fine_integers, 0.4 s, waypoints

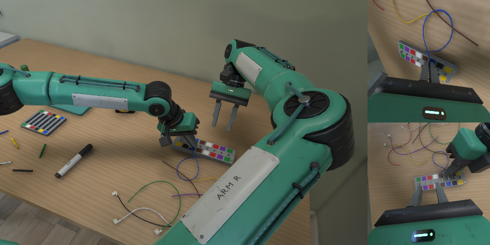R 612 -391 109, -49 10 -87, 19 98 0, 35. L 582 -310 40, 16 -48 -86, 17 87 -45, 3. Camera 76 -337 585, 73 8 -67, 16 -99 5
61152,-39081,10936,-2545,-26059,-663,3516,58217,-31044,4023,1937,28481,-7188,320

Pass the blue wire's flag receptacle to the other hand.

61198,-39070,10911,-2524,-26082,-644,3516,58229,-30981,3986,1776,28499,-7180,1821
